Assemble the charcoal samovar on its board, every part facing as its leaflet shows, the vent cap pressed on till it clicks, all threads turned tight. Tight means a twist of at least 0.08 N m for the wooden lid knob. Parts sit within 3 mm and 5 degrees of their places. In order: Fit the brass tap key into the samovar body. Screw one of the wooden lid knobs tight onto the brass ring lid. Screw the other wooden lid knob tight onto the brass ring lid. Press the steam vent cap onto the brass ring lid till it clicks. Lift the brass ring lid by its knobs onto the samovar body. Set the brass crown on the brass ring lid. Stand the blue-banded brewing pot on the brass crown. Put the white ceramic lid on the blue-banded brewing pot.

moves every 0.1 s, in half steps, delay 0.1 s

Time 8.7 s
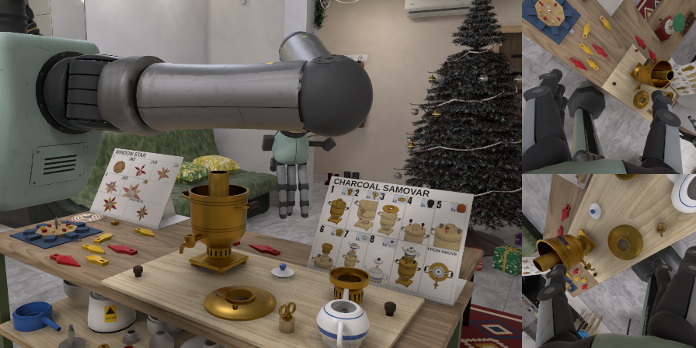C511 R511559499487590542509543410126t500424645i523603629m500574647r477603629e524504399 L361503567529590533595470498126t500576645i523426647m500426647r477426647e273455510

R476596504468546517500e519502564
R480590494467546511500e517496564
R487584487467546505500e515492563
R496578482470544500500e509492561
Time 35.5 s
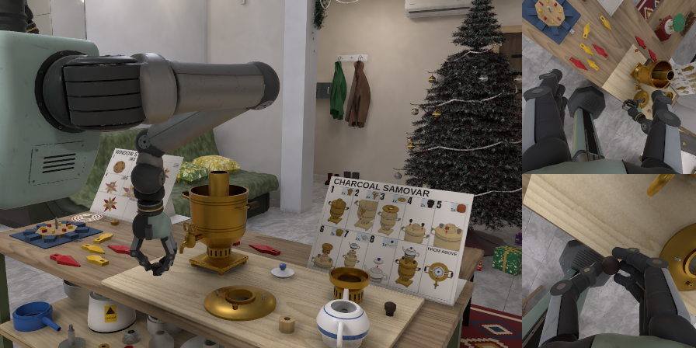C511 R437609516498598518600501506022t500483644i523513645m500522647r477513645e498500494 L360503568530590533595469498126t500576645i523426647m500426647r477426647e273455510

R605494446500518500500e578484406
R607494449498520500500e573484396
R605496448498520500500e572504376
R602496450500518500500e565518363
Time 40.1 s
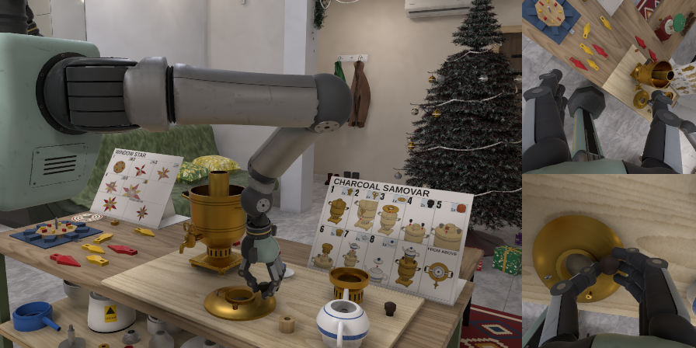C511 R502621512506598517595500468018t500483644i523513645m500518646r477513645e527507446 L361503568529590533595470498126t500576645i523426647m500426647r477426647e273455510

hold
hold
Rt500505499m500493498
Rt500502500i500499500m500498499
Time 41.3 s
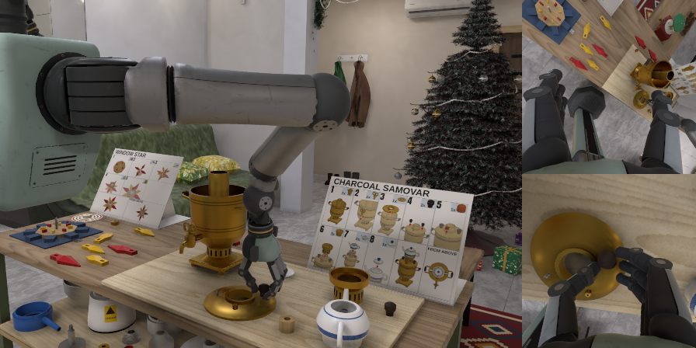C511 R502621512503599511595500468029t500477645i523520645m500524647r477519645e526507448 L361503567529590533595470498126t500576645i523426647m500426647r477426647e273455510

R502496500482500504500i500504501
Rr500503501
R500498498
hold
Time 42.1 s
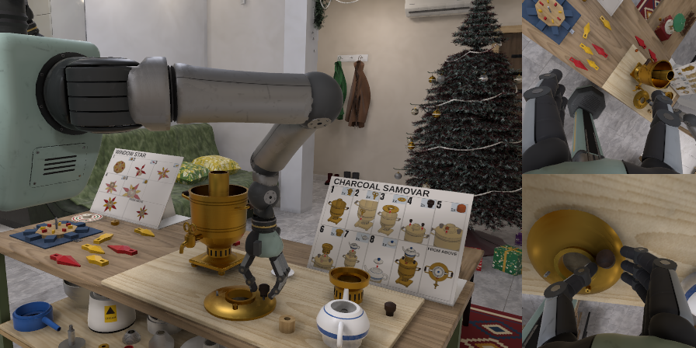C511 R503621512500600500595500468034t500473645i523525646m500526647r477526647e524506455 L361503568529590533595470498126t500576645i523426647m500426647r477426647e273455510

hold
hold
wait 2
R498500500t500501500i500499500m500498500r500498500
Rt500504500i500495500m500495500r500495500
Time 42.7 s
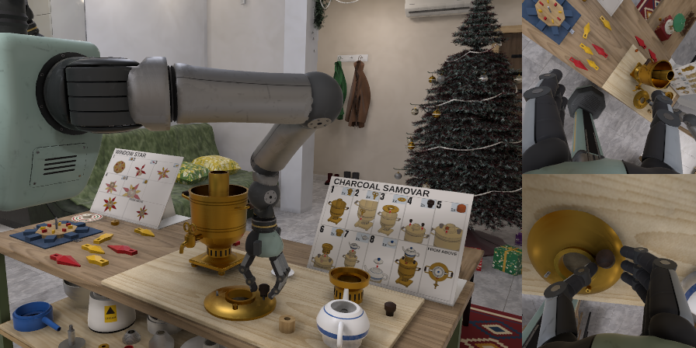C511 R503620512500600500595500467034t500473645i523525646m500526647r477526647e524506455 L361503568529590533595470498126t500576645i523426647m500426647r477426647e273455510

R496500500t500508500i500492500m500492500r500492500
R496498500500498500500t500511500i500489500m500490500r500490500
R494498500t500502500i500499500m500499500r500499500
R496498500500500500500t500511496i500494498m500494498r500494498
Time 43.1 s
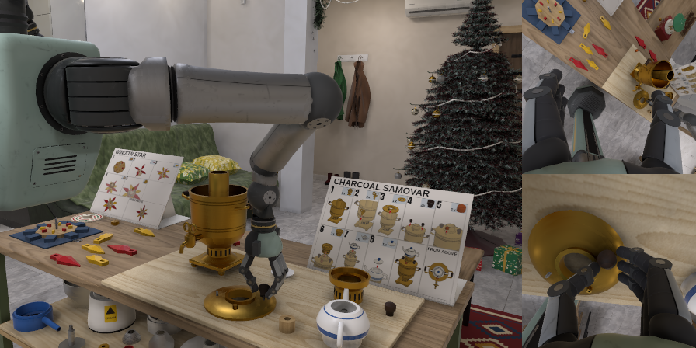C511 R502621512500600500595500468019t500481645i523517647m500517647r477517647e524506456 L361503568529590533595470498126t500576645i523426647m500426647r477426647e273455510

R496500500t500520491i500489496m500490496r500490496
R496500500500502500500t500526486i500485494m500485494r500485494
R498498498502516500500t500523488i500485494r500489496
R500498498502534500500i500482493m500483494r500493498
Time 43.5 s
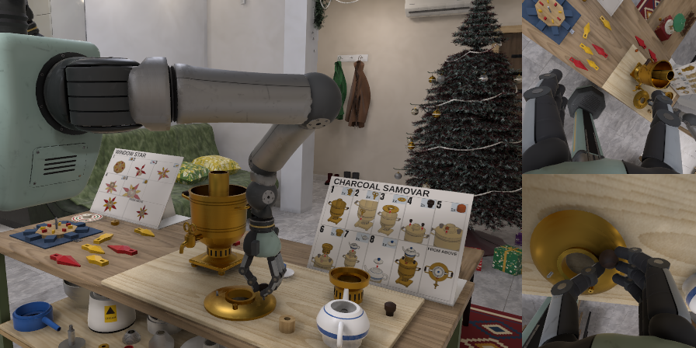C511 R501621513500600500595500467013t500486643i523517646m500517646r477509643e524506456 L361503568529590533595470498126t500576645i523426647m500426647r477426647e273455510

R500498500500564500500t500520490
R502498502500590500500t500515493i500484494m500486495r500502501
R502500502502602498500t500514495i500485495m500487496r500503502
R502500500502606498500t500516493i500484494m500486495r500502501e500514496
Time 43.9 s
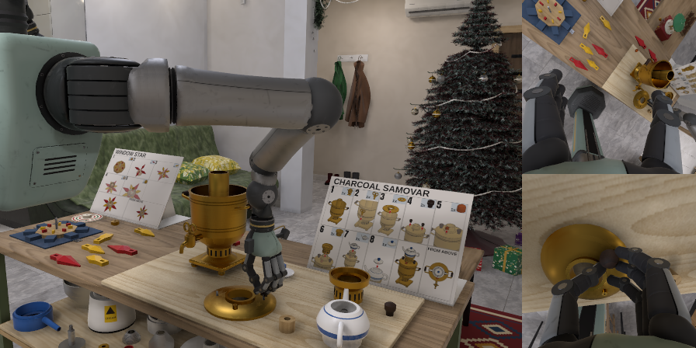C511 R501620513500600500571500429012t500487642i523517646m500516646r477503641e524509455 L361503568529590533595470498126t500576645i523426647m500426647r477426647e273455510

R502498498502604498500t500520490i500483493m500484494r500499499
R502498498502604498500t500521489i500482493r500497499
R504500498502606500500t500522489i500481493m500483494r500497499
R504500498502606500500
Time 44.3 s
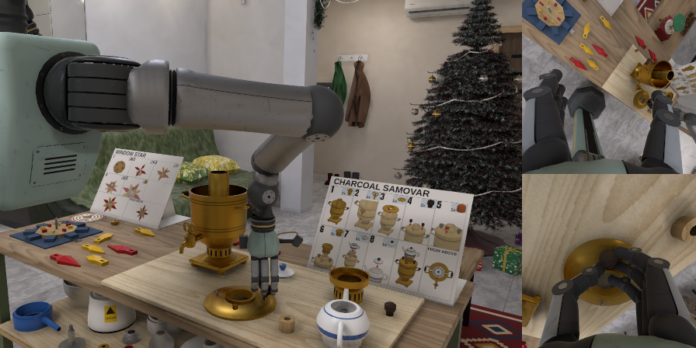C511 R502621513500600500490500401012t500486643i523517646m500516646r477503642e525513452 L361503568529590533595470498126t500576645i523426647m500426647r477426647e273455510

R502500496500604500500
R500498496500606498500e500510494
R500500494502606498500
R500500494502604500500
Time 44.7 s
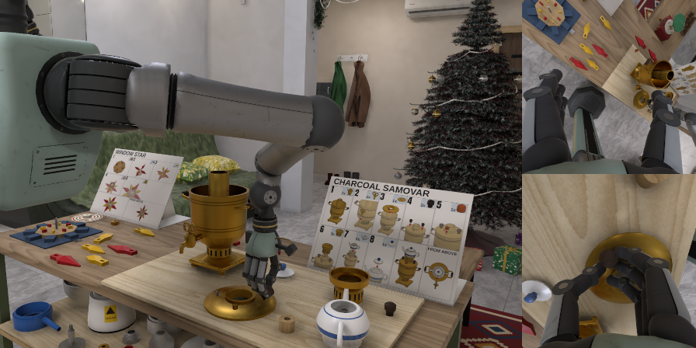C511 R503621513500600500422500437011t500487643i523517647m500515646r477501641e525517450 L361503568529590533595470498126t500576645i523426647m500426647r477426647e273455510

R499500494500604500500
R499500492500604500500
R497500492502604500500
R497500494502606498500e498512496
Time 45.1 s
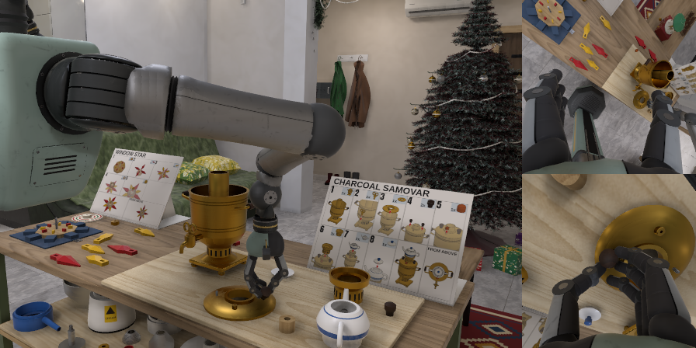C511 R504621512500600500400500501011t500487643i523517647m500515646r477501641e525520449 L361503568529590533595470498126t500576645i523426647m500426647r477426647e273455510

R494500496500606498500e500496504
R494500496500604500500e500496504
R492500495502604500500
R492500497502604500500e500504496
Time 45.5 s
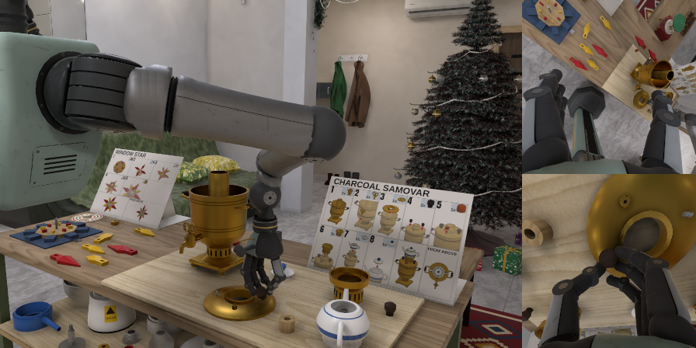C511 R504621511500600500438500579011t500487643i523517647m500515646r477501641e525521447 L361503568529590533595470498126t500576645i523426647m500426647r477426647e273455510

R492500497502604500500e499494508
R492500499502604498500e500496506
R492500501502604498500t500520490i500480492m500483493e498508502
R494500503502596500500t500515493i500485494m500487495e500498504
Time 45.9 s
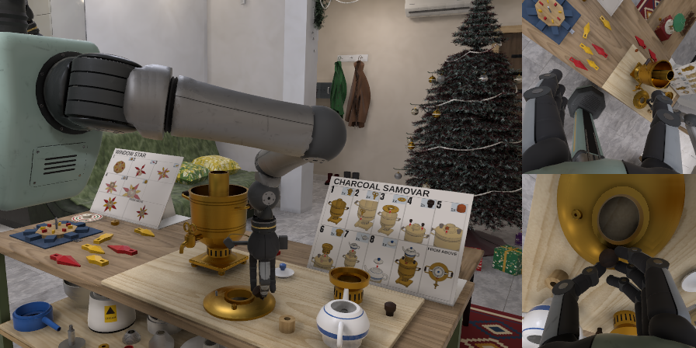C511 R502621511501600500512500599011t500487643i523517647m500515646r477501641e525521447 L361503567529590533595470498126t500576645i523426647m500426647r477426647e273455510

R496500504502562500500t500505498i500495498m500496498
R500500504t500499500i500501500m500501500
R500500506r500501500
R501500506i500501500m500501500r500502500
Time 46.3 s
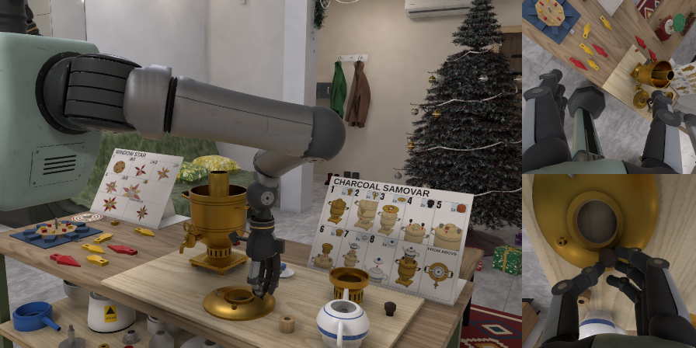C511 R502621511500600500548500588014t500484643i523518647m500516646r477501641e525520448 L360503567529590533595470498126t500576645i523426647m500426647r477426647e273455510

Rt500501500i500501500m500501500
R502500504500498500500t500499500i500503500m500503500r500504501
R502498502500484500500t500493500i500506499m500507500r500512502
R500498500500464500500t500488501i500508499m500508500r500518504
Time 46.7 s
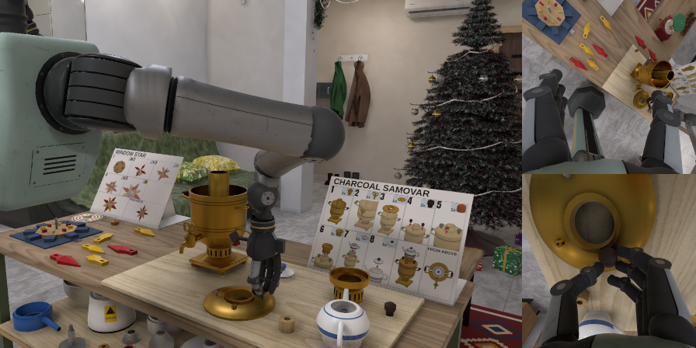C511 R502621512500600500547500588016t500483644i523520647m500517646r477504641e524521449 L361503568529590533595470498126t500576645i523426647m500426647r477426647e273455510

R500498498500436500500t500491501i500505500r500517504e501482506
R500498496500410502500i500502500r500512503
R500498498500396502500m500502500
R498500498498396500500i500499500r500504501
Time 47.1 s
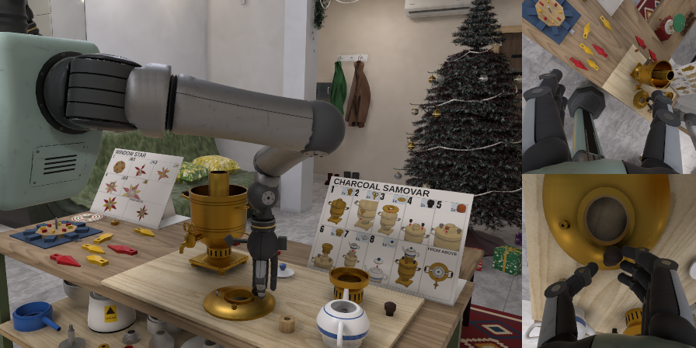C511 R502621512500600500503500600033t500474644i523527647m500525646r477522646e525518450 L360503568529590533595470498126t500576645i523426647m500426647r477426647e273455510

R500498498498396500500
R500498498498394502500e499482512
R500498498500394502500
R500498498500396500500
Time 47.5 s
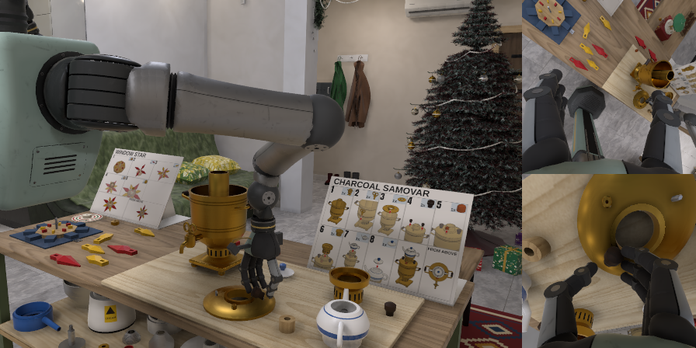C511 R502621512500600500424500565034t500474644i523526647m500526646r477525647e525514451 L361503568529590533595470498126t500576645i523426647m500426647r477426647e273455510

R500500498498396500500e499480510
R500498500498394502500
R502498500500396502500
R500500498500396500500i500498500
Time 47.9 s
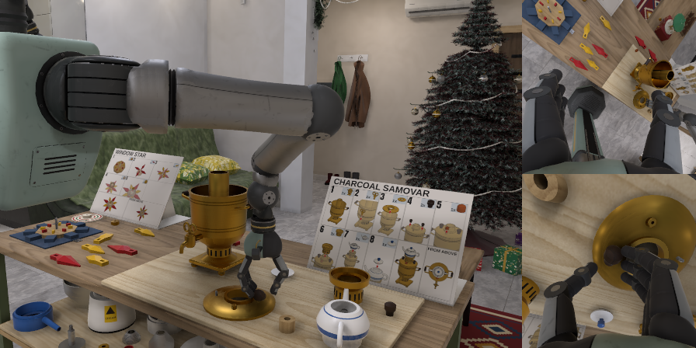C511 R502621512500600500400500492034t500474644i523527647m500526646r477525647e525510453 L360503568529590533595470498126t500576645i523426647m500426647r477426647e273455510

R500498498500396500500e497476514
R500498498498396500500
R502498500498396500500
R500500498498394502500e498496506
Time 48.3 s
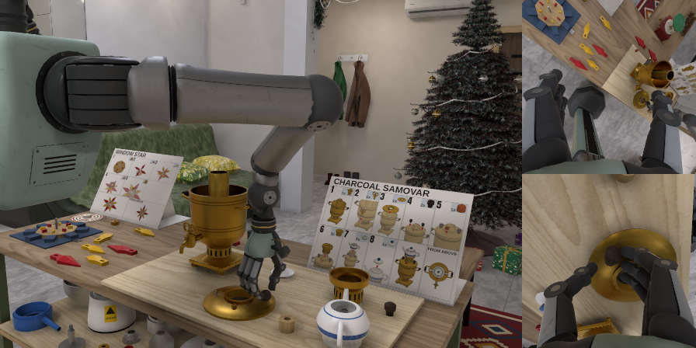C511 R502621512500600500428500431034t500473644i523526647m500526646r477525647e524506455 L361503567529590533595470498126t500576645i523426647m500426647r477426647e273455510

R498500498500394502500
R498498498500396502500e500498502
R500496500500396500500i500498499e500506500
R500500498498394500500
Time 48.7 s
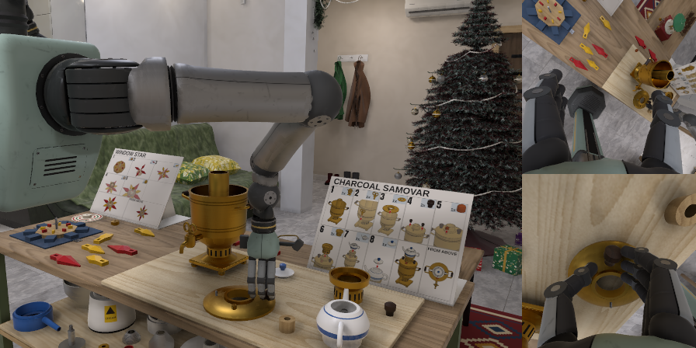C511 R502621512500600500508500400034t500473644i523526647m500526646r477525647e524506456 L361503567529590533595470498126t500576645i523426647m500426647r477426647e274456510

R500500498498396502500e500500502 Le502496502
R500498500500394502500
R498498498500394502500i500501500e500498502
R498498498498404500500e500508498 Le502496502
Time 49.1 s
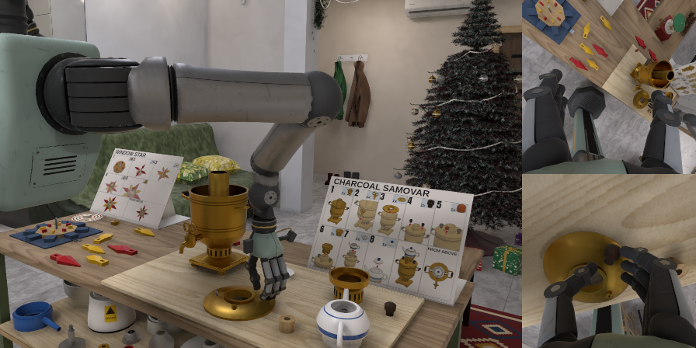C511 R502621512500600500570500429034t500473644i523524646m500526646r477525647e524505456 L361503568529590533595470498126t500576645i523426647m500426647r477426647e274455510

R498500496498440500500i500501501
R500500498500478500500
hold
hold
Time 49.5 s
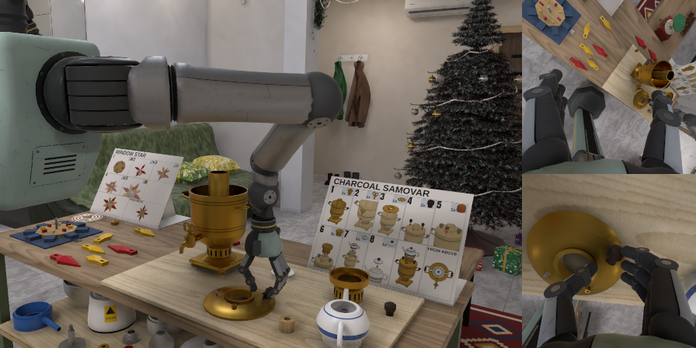C511 R502621512500600500595500468034t500473644i523527647m500526646r477525647e524506456 L361503568529590533595470498126t500576645i523426647m500426647r477426647e273455510

Ri500498500
hold
Ri500497500
hold
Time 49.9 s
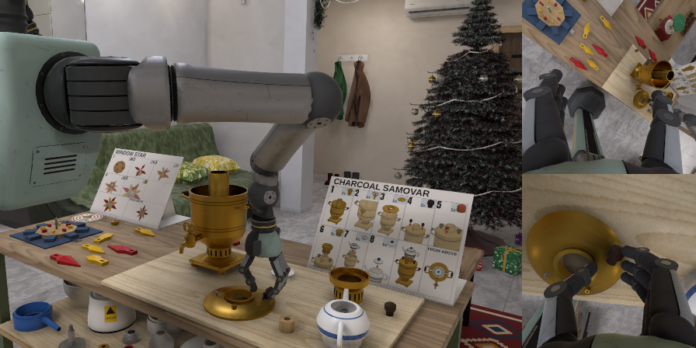C511 R502621512500600500595500468034t500473644i523527647m500526646r477525647e524506456 L361503568529590533595470498126t500576645i523426647m500426647r477426647e273455510

hold
R496500498t500502500i500499499m500497500r500496500
R494502498t500506500m500493500r500493500
R494502500t500509501i500499500m500490500r500490500
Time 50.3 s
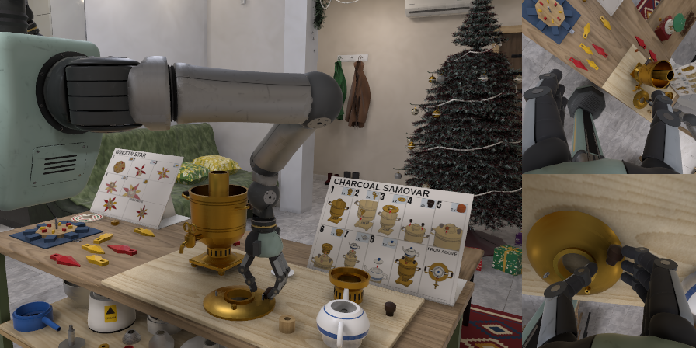C511 R502621512501600500595500468034t500474644i523527647m500525646r477525647e524506456 L361503568529590533595470498126t500576645i523426647m500426647r477426647e273455510

R494500500t500511500i500500501m500489500r500490500
R494500500t500504500i500500501m500495500r500495500
R494500500t500505500i500499500m500495500r500496500
R494500500t500502499i500497499m500498499r500499499
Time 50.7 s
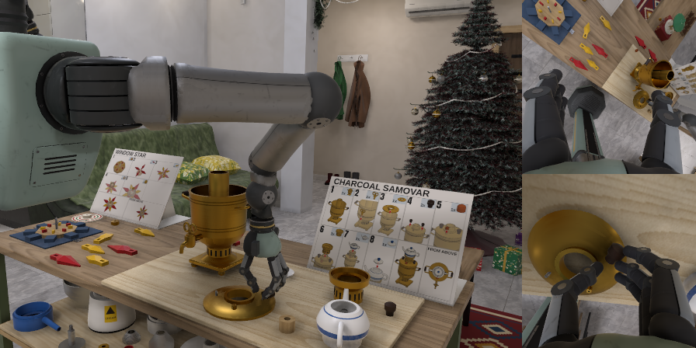C511 R501621512501600500595499468015t500483645i523530647m500516647r477514647e524506456 L361503568529590533595470498126t500576645i523426647m500426647r477426647e273455510

R494502500500502502500t500505498i500495499m500497499r500498499
R496502502500514502500t500505498i500494499m500496499r500497499
R496500502502534500500i500494499m500496499
R496500502502564500500
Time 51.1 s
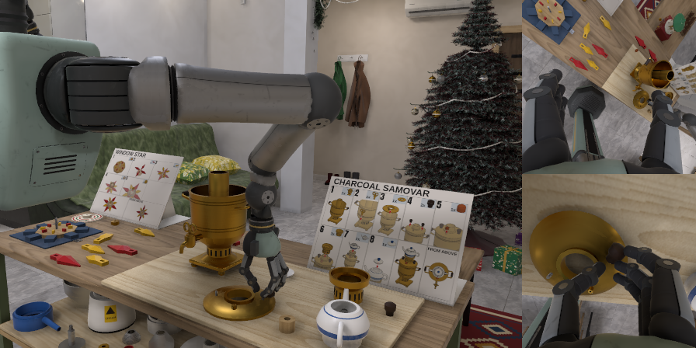C511 R501621513500600500592500460011t500487643i523529647m500516647r477512646e524507456 L361503567529590533595470498126t500576645i523426647m500426647r477426647e273455510

R498500502502590500500t500501500
R502500502502602500500t500501500i500496499m500497499
R502500502502606500500
R502500500500604500500
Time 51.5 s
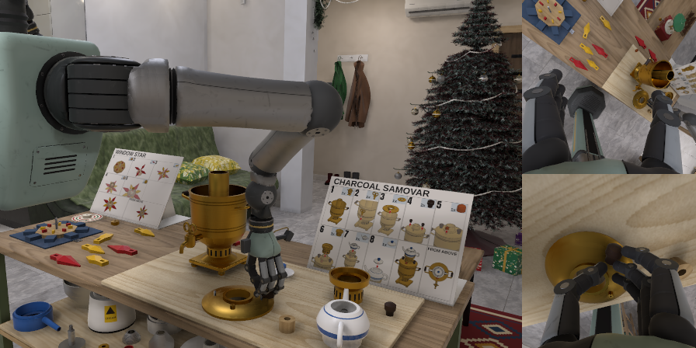C511 R501621514500600500547500412006t500489643i523526646m500512646r477510646e524511454 L361503568529590533595470498126t500576645i523426647m500426647r477426647e273455510

R502500500500606500500i500497500r500499500e500512496
R504498500502606498500t500501500m500499500
R504498498502606498500t500502500i500498500m500498500r500498500
R504500496500604498500t500497502i500499501m500501501r500502501
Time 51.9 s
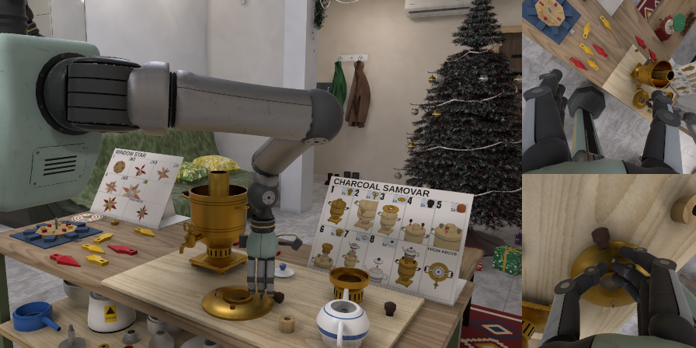C511 R502621514500600500480500402004t500489643i523523646m500511646r477510646e524514453 L360503568529590533595470498126t500576645i523426647m500426647r477426647e273455509

R504500494500604498500i500496501m500501501
R502498494502606498500i500493501
R502498494502604498500e501510490
R500498496502604500500i500494500
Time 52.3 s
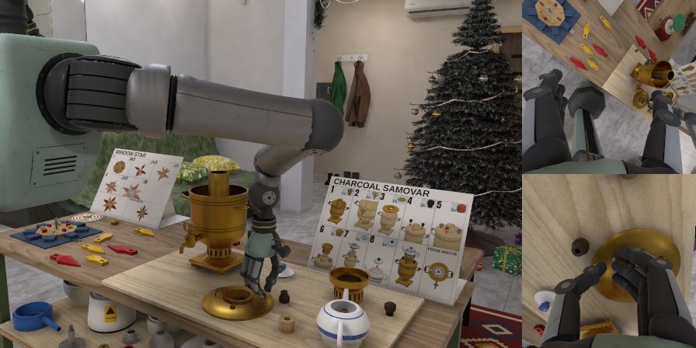C511 R503621513500600500416500445007t500487645i523520647m500512647r477511646e524518451 L361503568529590533595470498126t500576645i523426647m500426647r477426647e274455509

R500500494502606500500t500503499i500498499m500498499r500499499
R501500492500604500500t500499500i500496500m500501500r500501500
R500498494500604498500t500499500i500497500m500501500r500501500
R499498494502606498500m500501500e500500500
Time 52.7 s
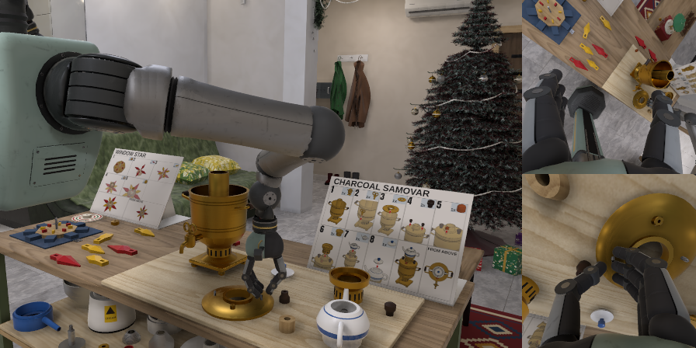C511 R503621512500600500405500530006t500487645i523514647m500511646r477511646e524522448 L361503568529590533595470498126t500576645i523426647m500426647r477426647e273455510

R497500494502606498500e502490500
R496498496502606498500
R494498496502604500500e498508500
R494500496502604500500e500496502
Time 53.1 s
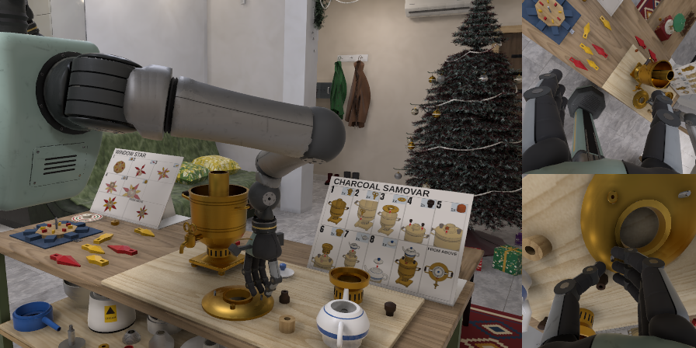C511 R503621512500600500446500584008t500486645i523512647m500512646r477512646e525521448 L361503568529590533595470498126t500576645i523426647m500426647r477426647e273455510

R494500498502604500500
R494498498500606498500e500502502
R496500498500600498500t500498500i500502500m500502500r500502500e499494508
R498498502502562500500t500494500i500506500m500506500r500506500
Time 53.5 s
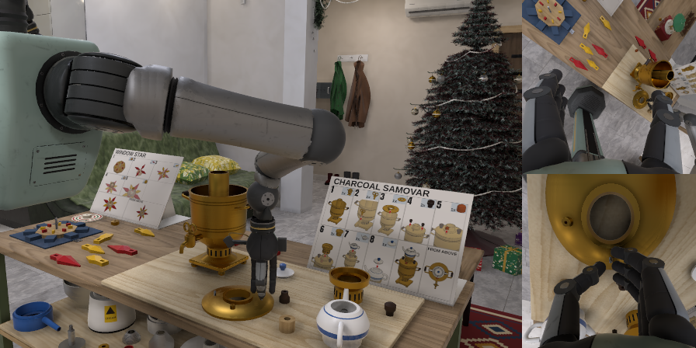C511 R502621511500600500530500595008t500486645i523512647m500512646r477512646e525521448 L361503568529590533595470498126t500576645i523426647m500426647r477426647e273455510

R500498502500522500500t500491500i500509500m500509500r500509500
R502498502t500489500i500511500m500511500r500511500
R502498502t500491500i500509500m500509500r500509500
hold
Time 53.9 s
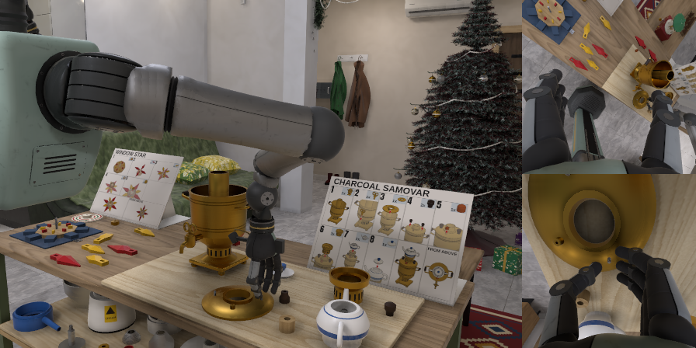C511 R502621512500600500548500588027t500477645i523521647m500521646r477522646e524521449 L361503568529590533595470498126t500576645i523426647m500426647r477426647e273455510

R500498500502498500500
R500498500500484500500
R500498498500466500500
R500498500500436500500e502488504
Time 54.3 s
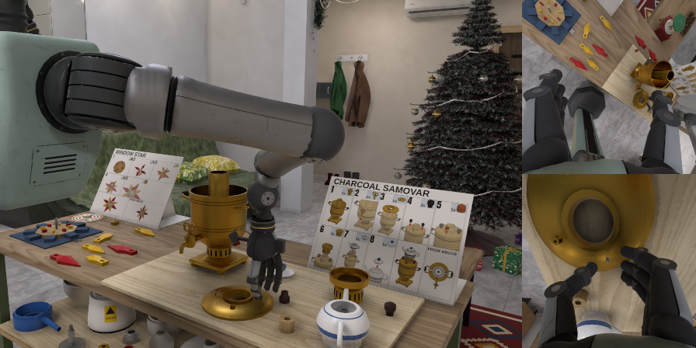C511 R502621512500600500543500590034t500473645i523525647m500525646r477526646e524521449 L361503568529590533595470498126t500576645i523426647m500426647r477426647e273455510

R500500500500408502500
R500500498498398502500
R502498498498396500500e499484512
R500498500500396500500
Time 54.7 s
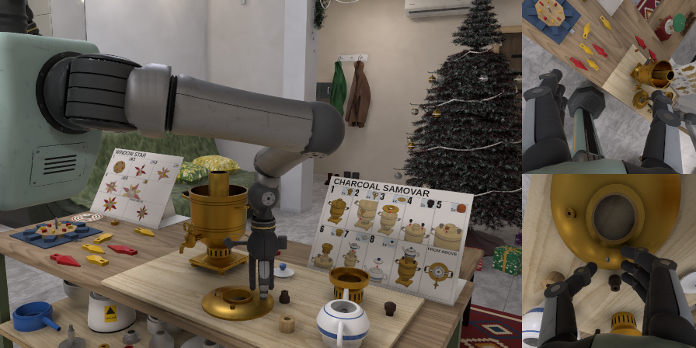C511 R502621512500600500483500599035t500473645i523525647m500525646r477526646e525518450 L361503568529590533595470498126t500576645i523426647m500426647r477426647e273455510

R498498500500394502500e499482512
R498500498498396502500
R500498500500398500500
R500498498500394500500e499482510
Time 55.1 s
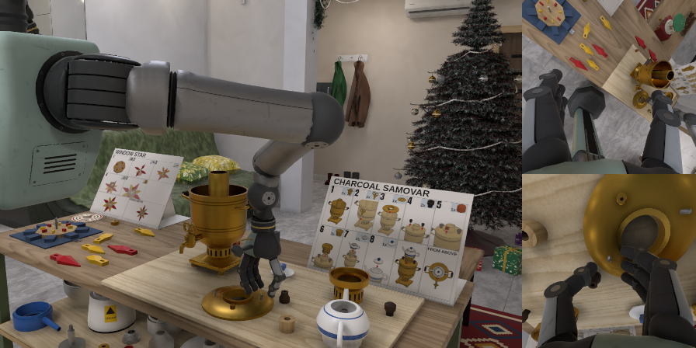C511 R502621513500600500413500550035t500473645i523525647m500525646r477526646e525514452 L361503568529590533595470498126t500576645i523426647m500426647r477426647e273455510

R500498498498394500500
R500498498498396500500
R498498500498394502500e497482514
R498498498498394502500
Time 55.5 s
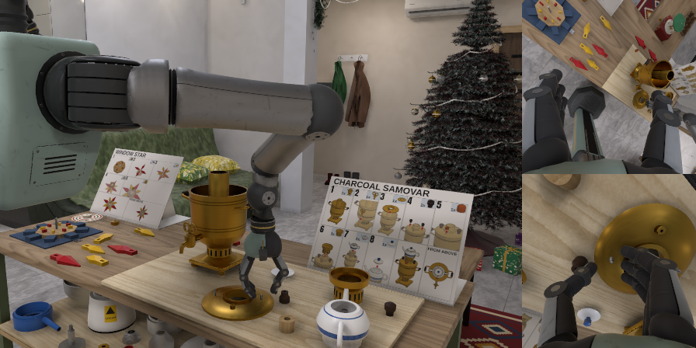C511 R502621513500600500404500474035t500473645i523525647m500525646r477526646e524510454 L361503568529590533595470498126t500576645i523426647m500426647r477426647e273455510

R500498498500396502500
R500498496500396500500e497476514
R498498498500396500500
R498498498498396502500e500500504 Le504498502
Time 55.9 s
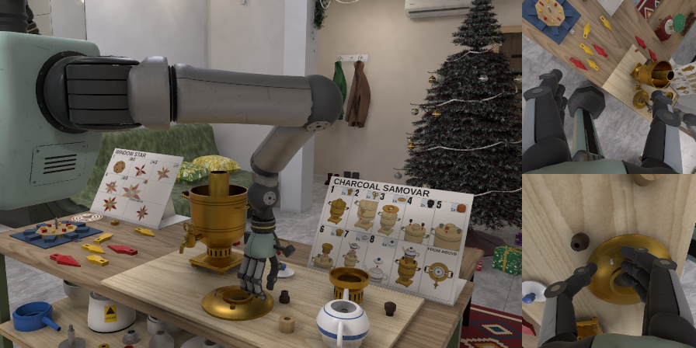C511 R502621513500600500443500418035t500473645i523525647m500525646r477526646e524506456 L361503568529590533595470498126t500576645i523426647m500426647r477426647e273455510

R498500498498396502500
R500500496500396500500e500506498
R500498498500394500500
R500498496498394500500e498504502
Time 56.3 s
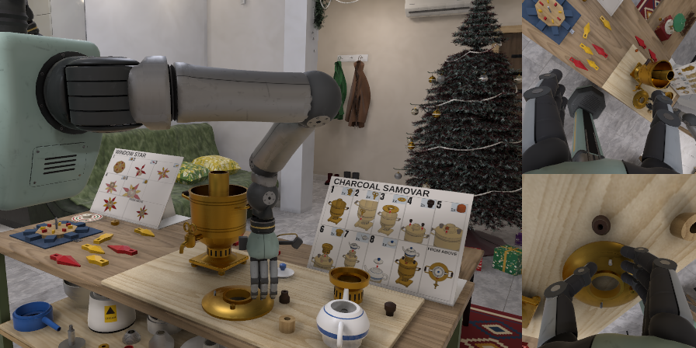C511 R502621513500600500518500402035t500473645i523525647m500525646r477526646e524506456 L361503568529590533595470498126t500576645i523426647m500426647r477426647e273455510

R498498498498394502500
R500500496498396502500e500502500 Le502498504
R500498500500402500500e500508496
R500500498500438500500
